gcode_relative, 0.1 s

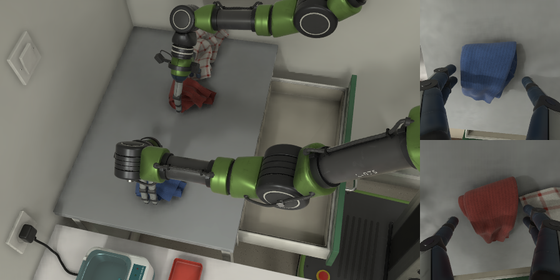R 683 -135 181, 0 0 -100, -6 -100 0, 115, tips 0 -66 146, 12 65 147, -12 67 147. L 674 161 180, 0 0 -100, 13 -99 0, 116, tips 0 67 146, 12 -66 147, -12 -66 147. Base. Camera 304 627 1277, 20 -48 -85, -96 -28 -7

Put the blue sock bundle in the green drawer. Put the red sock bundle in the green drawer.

T1 G91 G1 X1.0 Y0.8 Z-4.8 A0.0 B0.0 C0.0 S112.1
T1 M100 (thumb) 0.0 -4.7 -2.0
T1 M100 (index) 0.0 3.7 -2.0
T1 M100 (middle) 0.0 1.2 -0.9
T2 G91 G1 X0.0 Y0.2 Z-4.4 A0.0 B0.0 C0.0 S107.2
T2 M100 (thumb) 0.0 -6.1 2.1
T2 M100 (index) 0.0 3.2 1.1
T2 M100 (middle) 0.0 3.9 1.1
